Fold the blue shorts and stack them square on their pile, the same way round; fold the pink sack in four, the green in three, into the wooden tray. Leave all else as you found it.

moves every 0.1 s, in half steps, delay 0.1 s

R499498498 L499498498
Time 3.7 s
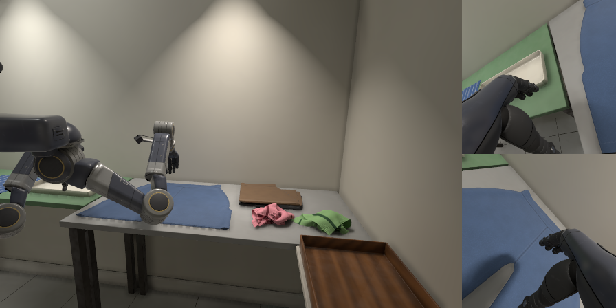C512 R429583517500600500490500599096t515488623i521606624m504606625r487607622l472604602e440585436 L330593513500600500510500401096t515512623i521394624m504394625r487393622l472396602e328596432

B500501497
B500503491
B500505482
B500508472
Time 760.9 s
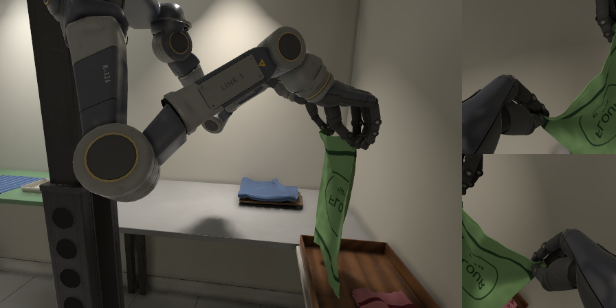C512 R558524376534594508591465522000t518549621i524556626m504548623r487549622l472551609e459526334 L565524428531594483417535544000t512456624i522452625m505449627r487453621l472451609e482521500

R498538501e503540500 L498540501e503540500
R498538501e504540499 L498538501e503540500
R497530500e503532498 L497530500e504532502
R497514500e503516498 Le504516502
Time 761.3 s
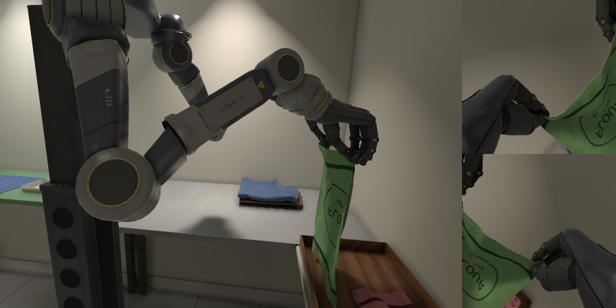C512 R558532376534594508591466522000t518549621i524556626m504548623r487549622l472551609e460534333 L565532428531594483417535544000t512456624i522452625m505449627r487453621l472451609e482530500

L496500501
L496498501
hold
hold
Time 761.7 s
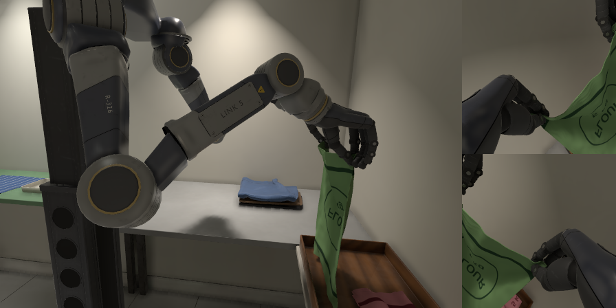C512 R558532376534594508591465522000t518549621i524556626m504548623r487549622l472551609e460535333 L565532428531594483417535544000t512456624i522452625m505449627r487453621l472451609e482530500

hold
R497500500 L497500500
R494500499 L496502501
R490502500 L491502501
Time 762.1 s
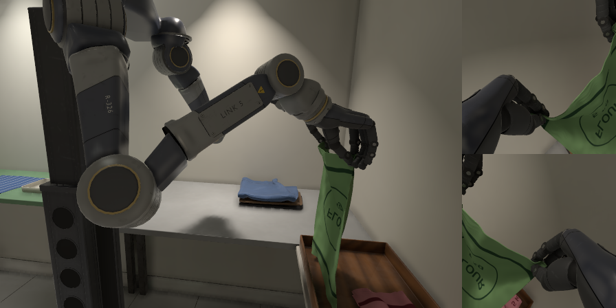C512 R558532376534594508591465522000t518549621i524556626m504548623r487549622l472551609e459535334 L565532428530594483417535544000t512456624i522452625m505449627r487453621l472451609e482531500

R490504500 L491502501501502502500
R490504500500498503500 L490504503
R487504499 L490506503
R487506499 L488506501501502502500
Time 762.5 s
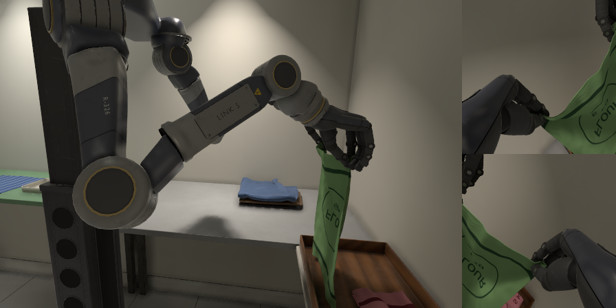C512 R556533376532594508591467523000t518549621i524556626m504548623r487549622l472551609e458536334 L563533428530594484417534545000t512456624i522452625m505449627r487453621l472451609e481531500

R487506499 L488506501
R490504500500498500500 L490504503
R490504500 L490504503
R492502499500500503500 L491502501
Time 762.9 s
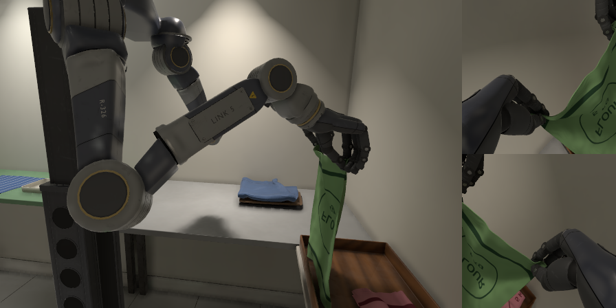C512 R554535376532594508591467524000t518549621i524556626m504548623r487549622l472551609e455537335 L561535429529594484418533546000t512456624i522452625m505449627r487453621l472451609e479532500

R494502499 L494502502501502502500
R497500500500500500500
L497500500500500500500
hold
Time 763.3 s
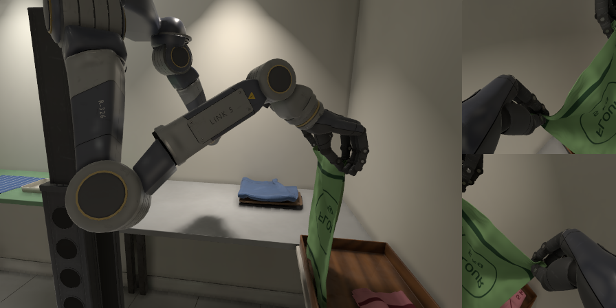C512 R554535376531595508592468524000t518549621i524556626m504548623r487549622l472551609e455537335 L561535429528595484418532546000t512456624i522452625m505449627r487453621l472451609e478532501

hold
hold
hold
hold
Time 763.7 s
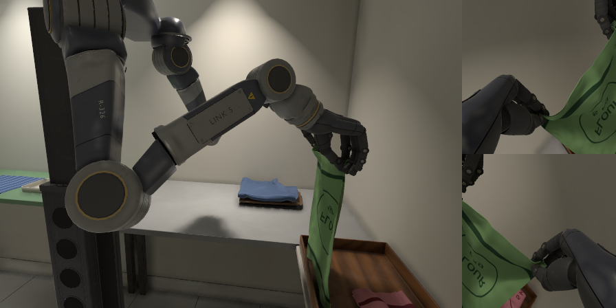C512 R554535376531595508592468524000t518549621i524556626m504548623r487549622l472551609e455537335 L561535429528595484418533546000t512456624i522452625m505449627r487453621l472451609e478532500

hold
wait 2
R503500500 L503500500
R507500500 L509502499
R514502499 L516502498501500502500
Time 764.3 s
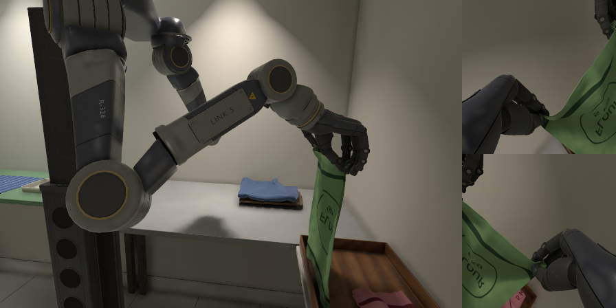C512 R555535376531595508592468524000t518549621i524556626m504548623r487549622l472551609e456536335 L562536428528595484418532546000t512456624i522452625m505449627r487453621l472451609e479532500

R520504497500500503500 L522504496
R526504496 L528508497
R531506495 L532510496
R534506495 L534508495
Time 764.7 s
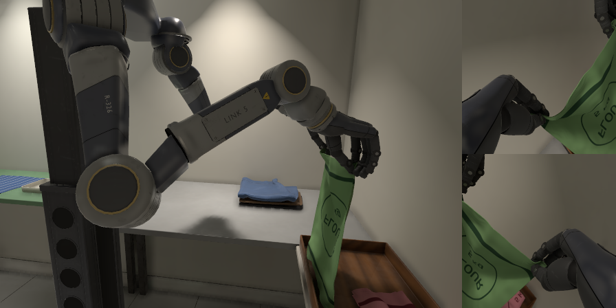C512 R561537375530595508592469524000t518549621i524556626m504548623r487549622l472551609e461534333 L568537428527595485417531547000t512456624i522452625m505449627r487453621l472451609e484530500

R534508495 L534508495500500500500
R535508494 L534508495
R532510494 L532510496
R529514496500500500500 L529514496e522484499
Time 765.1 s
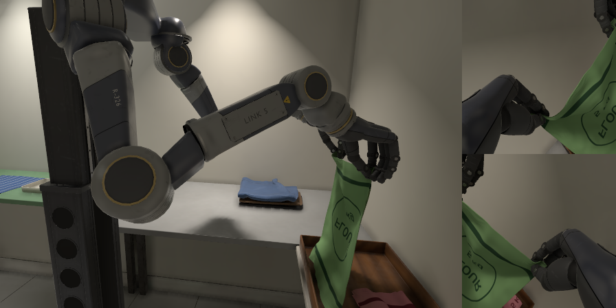C512 R570539374530595508592469524000t518549621i524556626m504548623r487549622l472551609e466531332 L577540427527595485417531547000t512456624i522452625m505449627r487453621l472451609e489527499

R525518497 L524518495500502500500e519486499
R520522497 L520522497
R518528497500498500500 L519528499500502500500
R516532498 L516532498501502502500
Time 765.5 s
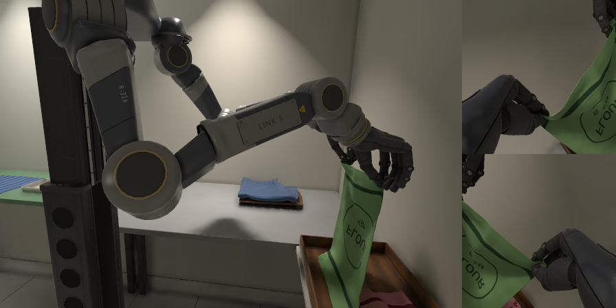C512 R575545373529595508592470525000t518549621i524556626m504548623r487549622l472551609e468530332 L582546426526595485418530548000t512456624i522452625m505449627r487453621l472451609e491525498

R516534498498498501500 L515534497
R513534498e510492497 L515534497
R513532498500500503500e510492497 L513532498501502502500
R515532497 L512532499
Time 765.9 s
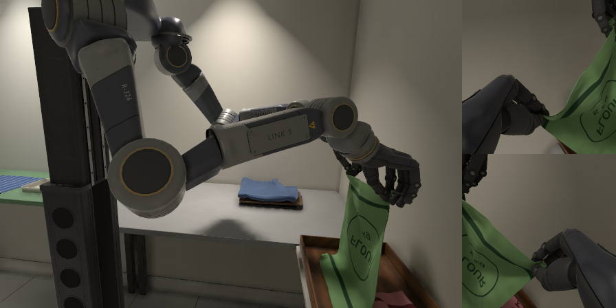C512 R578552373528596508592471526000t518549621i524556626m504548623r487549622l472551609e470529332 L585553425525596485418529549000t512456624i522452625m505449627r487453621l472451609e493525496

R513532498 L513532501
R512532499 L512534499500500500500
R510532500500500500500 L510532497
R509528499 L509528499
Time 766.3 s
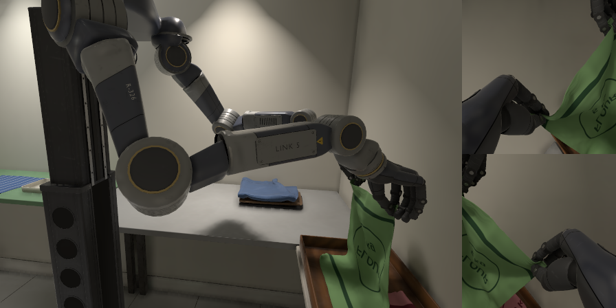C512 R582560372527596508592472526000t518549621i524556626m504548623r487549622l472551609e471529334 L589561425524596485417528549000t512456624i522452625m505449627r487453621l472451609e494525494

R506524498 L506522498500500500500
R504516499 L504516499
R503512500 L503512500
R500504500498500501500
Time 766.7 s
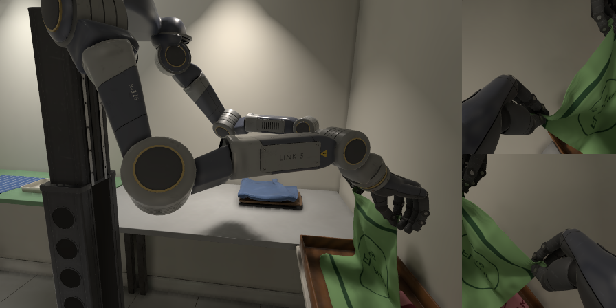C512 R583564372527596508592472526000t518549621i524556626m504548623r487549622l472551609e472529335 L590565425524596486417528549000t512456624i522452625m505449627r487453621l472451609e494526493

R497500500
hold
hold
L497498500501500502500
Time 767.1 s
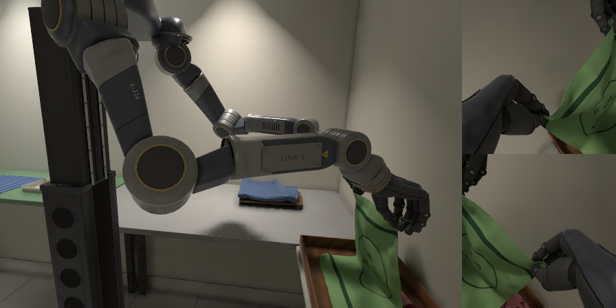C512 R583564372526596507593473526000t518549621i524556626m504548623r487549622l472551609e472529335 L590565425524596486417528549000t512456624i522452625m505449627r487453621l472451609e494526493

hold
hold
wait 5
R494492502 L494494502
R491486501 L491486501
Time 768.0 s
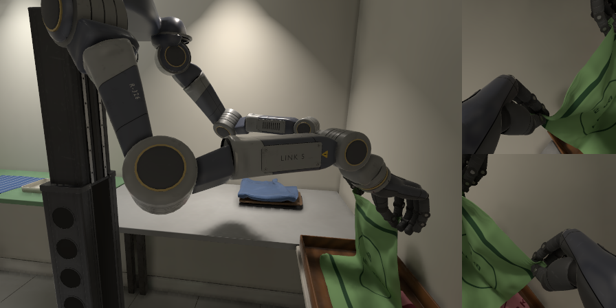C512 R583564372526596507593473526000t518549621i524556626m504548623r487549622l472551609e472529335 L590565425523596486417527549000t512456624i522452625m505449627r487453621l472451609e494525493

R488478501 L488480501499500498500
R486472501502500499500 L484474502
R481468501 L481466504e497498512
R480464503500500497500 L478462504499500498500e498498514
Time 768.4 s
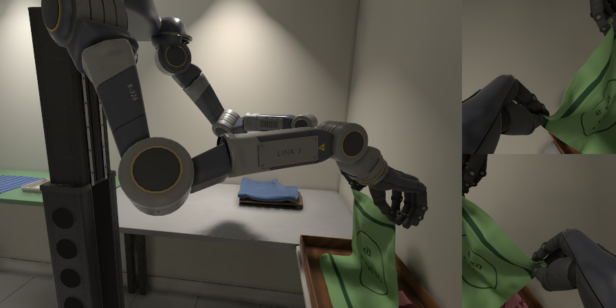C512 R580558372527596508592472526000t518549621i524556626m504548623r487549622l472551609e470530334 L587559425524596485417528549000t512456624i522452625m505449627r487453621l472451609e493526495

R478460504 L478462504e495500511
R475462503 L477462502e493500508
R475462503 L475462503500500497500e493500508
R475464503502502499500 L472464503e494502509
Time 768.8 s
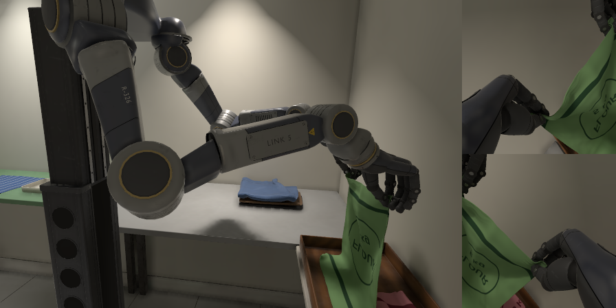C512 R576551373528596508592471526000t518549621i524556626m504548623r487549622l472551609e468530333 L583552426525596485418529548000t512456624i522452625m505449627r487453621l472451609e491526497

R474464504 L472464503500498500500e493502508
R472464503 L472464503e495500506
R471464504500502500500 L471466504499498498500e493500508
R471466504499502498500 L471466504e493502508
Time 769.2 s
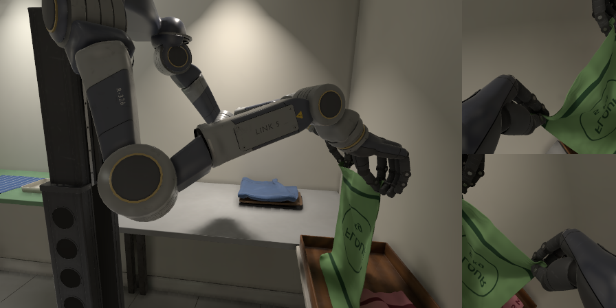C512 R570542374529595508592470524000t518549621i524556626m504548623r487549622l472551609e466532332 L577543427527595485417531547000t512456624i522452625m505449627r487453621l472451609e488527499

R471464504 L471464504
R471464504502500499500 L472464506
R472464503e499496491 L474464504499500498500
R474462504e502492489 L474462502
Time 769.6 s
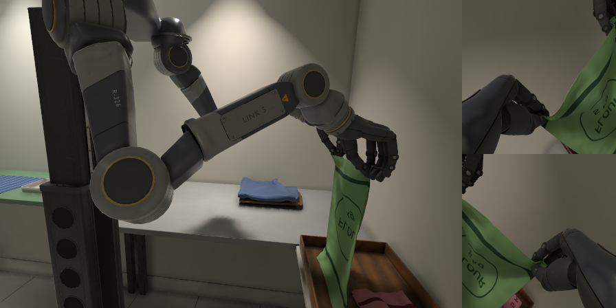C512 R565536374530595508592469524000t518549621i524556626m504548623r487549622l472551609e464532332 L572537427527595485417531547000t512456624i522452625m505449627r487453621l472451609e487528500

R475460503499500498500e504492492 L474460502
R475460503500500497500e505494494 L475460503499500498500
R474464504 L474464504
R471466504 L471466504
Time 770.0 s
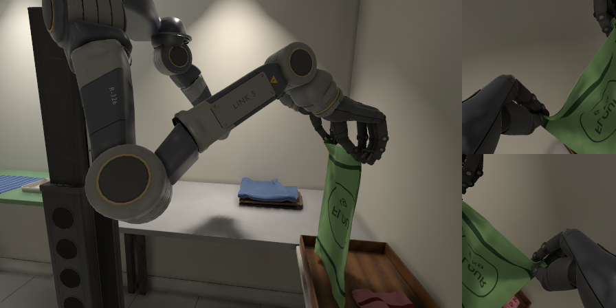C512 R560527375531595509591467524000t518549621i524556626m504548623r487549622l472551609e464531330 L567529428529595484418533546000t512456624i522452625m505449627r487453621l472451609e487527502

R468470504 L468472504
R464476504 L464478504
R459482505 L459482505
R456486507 L455486506
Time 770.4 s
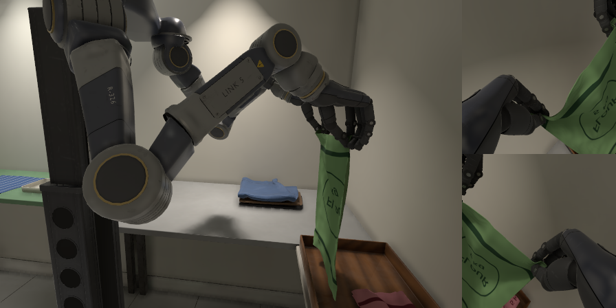C512 R552521376532595509591467524000t518549621i524556626m504548623r487549622l472551609e463531330 L559522429529594484418533546000t512456624i522452625m505449627r487453621l472451609e486527502

R453494507 L452494505
R453504507 L453502507e471514504
R465512506 L465512506e470514502
R478518504 L478520504e472516498
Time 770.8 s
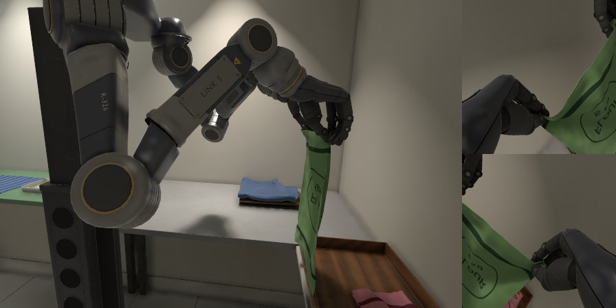C512 R543521377532594509591467524000t518549621i524556626m504548623r487549622l472551609e457535333 L550522430529594484418533546000t512456624i522452625m505449627r487453621l472451609e479531503

R490526503 L490526500
R497528500 L497528500
R497526500e477510512 L498524501
R497520500e481508509 L496520501
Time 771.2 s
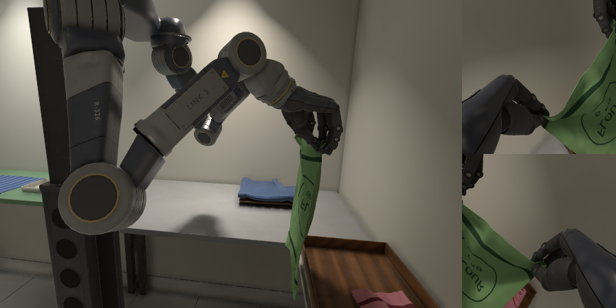C512 R542527378531595509591468524000t518549621i524556626m504548623r487549622l472551609e451539336 L549528430528595484418533546000t512456624i522452625m505449627r487453621l472451609e474534501

R497510500e491504504
L497502500
hold
hold
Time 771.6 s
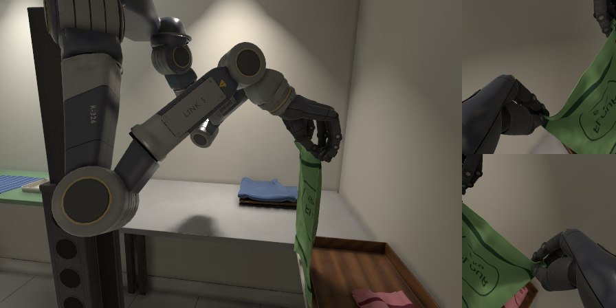C512 R542529377531595509592467524000t518549621i524556626m504548623r487549622l472551609e450539337 L548530430528595484418533546000t512456624i522452625m505449627r487453621l472451609e472535501

hold
hold
hold
hold
